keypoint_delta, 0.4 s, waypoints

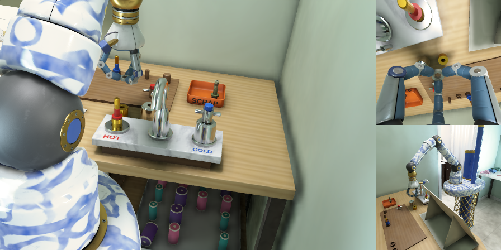R -118 407 858, 0 100 1, -62 -1 79, 19, tips 0 -18 132, 15 8 132, -15 9 132. Base. Camera 1372, 5 52 85, 100 -10 0

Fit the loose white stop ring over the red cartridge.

R499481392491501508508501487t500502499i496498498m504498498 B500500500
